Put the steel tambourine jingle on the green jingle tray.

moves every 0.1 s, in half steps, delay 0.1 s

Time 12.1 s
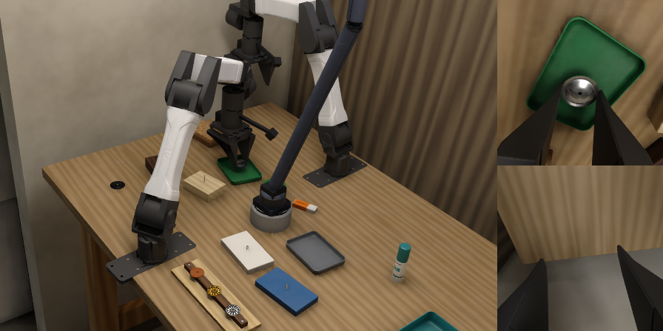C533 R518708685500600500424500435075 L505730612500600497424498435037

L500522500
hold
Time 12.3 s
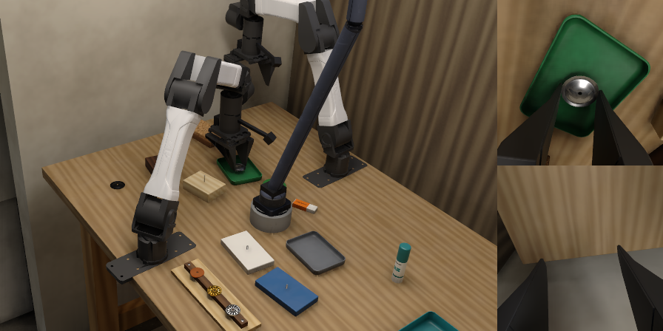C533 R518708685500600500424500435075 L505733612500600497424498434037

hold
hold
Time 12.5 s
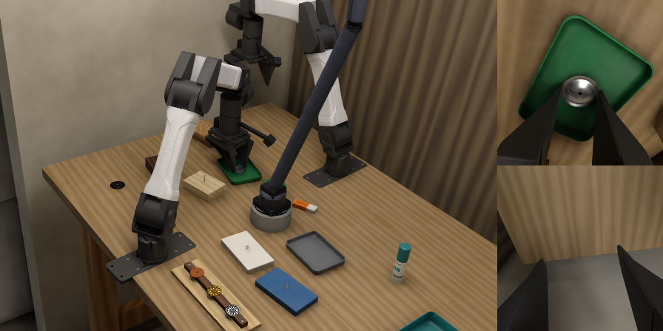C533 R518708685500600500424500435075 L505734612500600497424498434037

L500502500500502498515
hold
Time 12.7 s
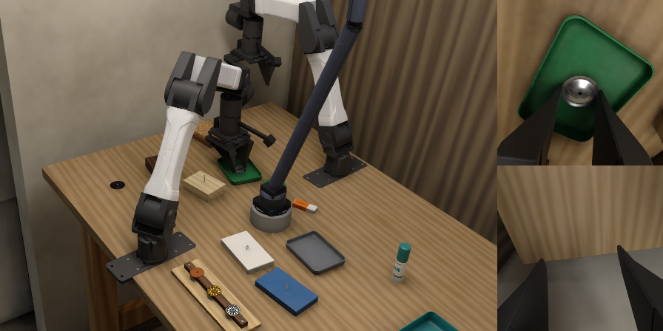C533 R518708685500600500424500435075 L505734612500600497424498435037

L500502500500500500500
hold
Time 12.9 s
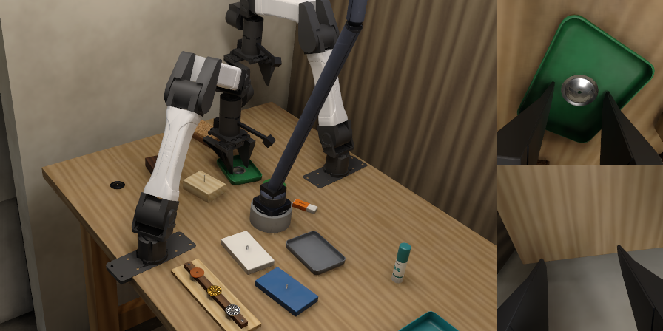C533 R518708685500600500424500435075 L505735612500600497424498435052

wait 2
L500496500
L500484500
L500466500
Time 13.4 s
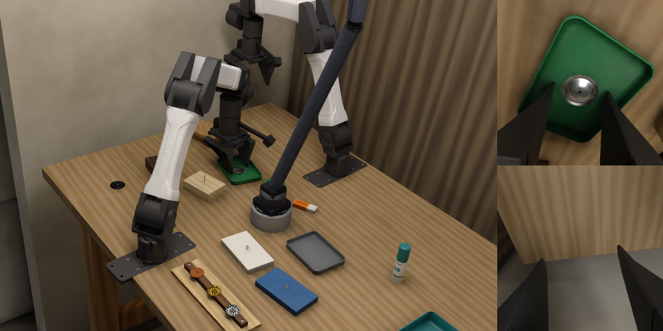C533 R518708685500600500424500435075 L505734612500600497424498435052

L498440502
L498418502
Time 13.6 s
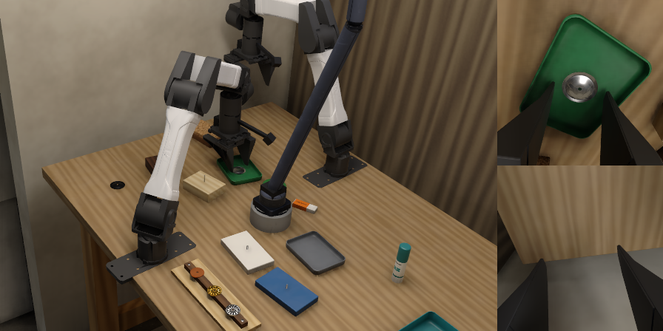C533 R518708685500600500424500435075 L505732612500600497424498435052

L500406502
L500410500
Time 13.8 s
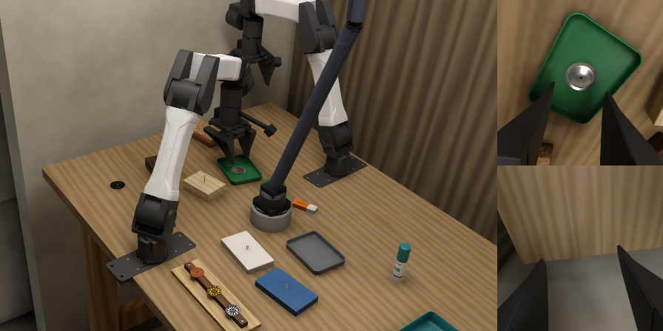C533 R518708685500600500424500435075 L505725613500600498424498435052

L500428500502500498500
L500452498504500498500
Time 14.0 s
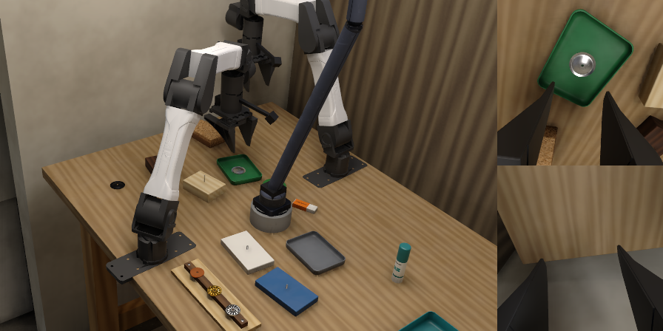C533 R518708685500600500424500435075 L505716613500600498424499435052

L500474498
hold
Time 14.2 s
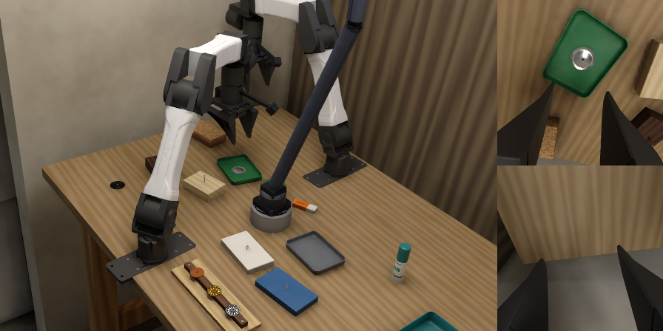C533 R518708685500600500424500435075 L505711613501600499424500435052

L500496500502500500500
hold
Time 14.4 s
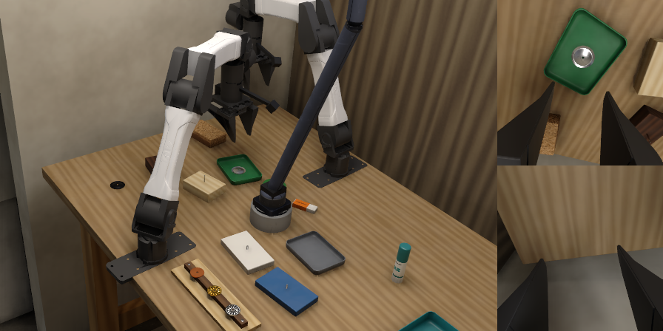C533 R518708685500600500424500435075 L505710613501600499424500435052

hold
hold
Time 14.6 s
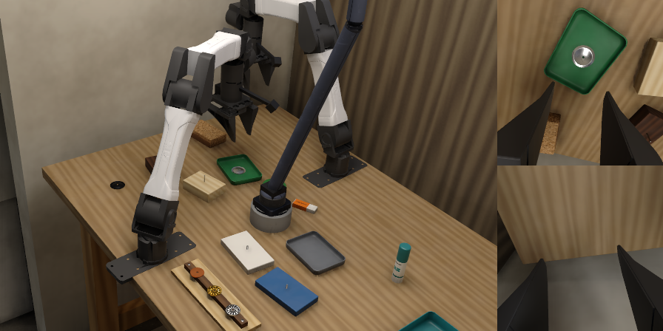C533 R518708685500600500424500435075 L505710613501600500424501435052

hold
hold
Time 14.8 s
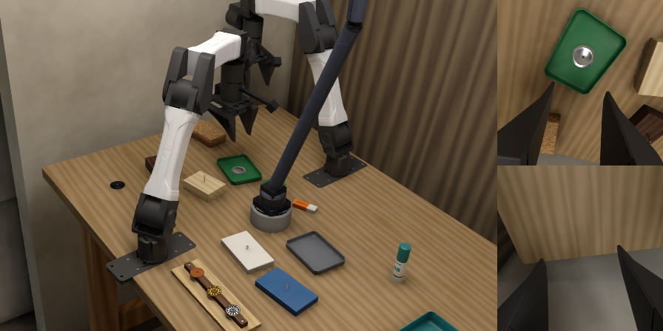C533 R518708685500600500424500435075 L505710613501600500424501435052

hold
hold
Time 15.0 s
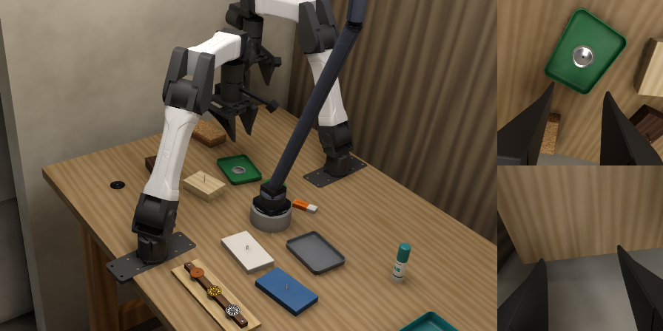C533 R518708685500600500424500435075 L505710613501600500424501435052

hold
hold
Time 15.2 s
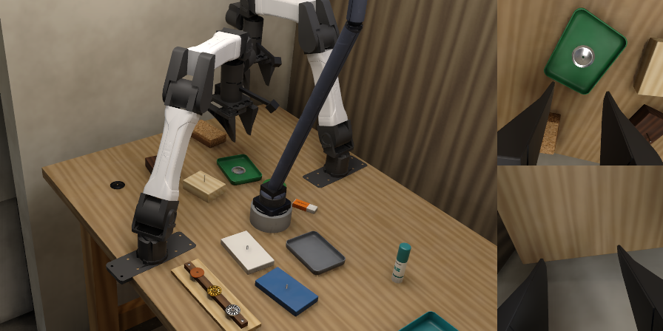C533 R518708685500600500424500435075 L505710613501600500424501435052

done
